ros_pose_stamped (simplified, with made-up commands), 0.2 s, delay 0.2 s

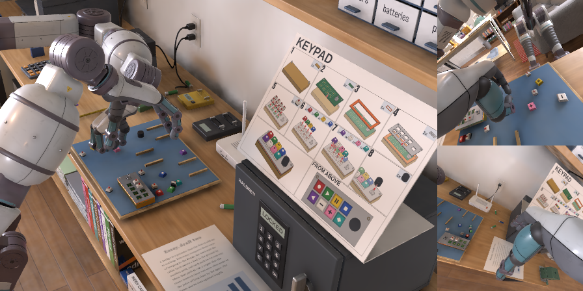R 498 -545 340, 0 0 -100, 100 0 0, 119, tips 21 -14 152, 30 130 154, 6 130 155. L 496 -184 60, 1 -1 -100, 97 25 1, 0, tips 24 -46 133, 27 -70 135, 8 -54 92. Camera 243 -1536 1018, 34 75 -57, 92 -40 1
right_pose: {position: {x: 0.4980, y: -0.5455, z: 0.3398}, orientation: {x: -0.707, y: -0.707, z: -0.001, w: 0.000}}
right_gripper: {position: 0.1190}
right_thumb: {thumb_x: 0.0213, thumb_y: -0.0135, thumb_z: 0.1519}
right_index: {index_x: 0.0300, index_y: 0.1296, index_z: 0.1536}
right_middle: {middle_x: 0.0057, middle_y: 0.1302, middle_z: 0.1545}
left_pose: {position: {x: 0.4963, y: -0.1842, z: 0.0604}, orientation: {x: 0.612, y: 0.791, z: 0.000, w: 0.005}}
left_gripper: {position: 0.0000}
left_thumb: {thumb_x: 0.0240, thumb_y: -0.0462, thumb_z: 0.1332}
left_index: {index_x: 0.0273, index_y: -0.0704, index_z: 0.1353}
left_middle: {middle_x: 0.0083, middle_y: -0.0542, middle_z: 0.0923}

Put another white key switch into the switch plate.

right_pose: {position: {x: 0.4981, y: -0.5457, z: 0.3398}, orientation: {x: -0.707, y: -0.707, z: 0.000, w: 0.000}}
left_pose: {position: {x: 0.4871, y: -0.1399, z: 0.0489}, orientation: {x: 0.612, y: 0.791, z: 0.000, w: -0.003}}
left_thumb: {thumb_x: 0.0240, thumb_y: -0.0460, thumb_z: 0.1332}
left_index: {index_x: 0.0272, index_y: -0.0704, index_z: 0.1354}
left_middle: {middle_x: 0.0081, middle_y: -0.0545, middle_z: 0.0922}
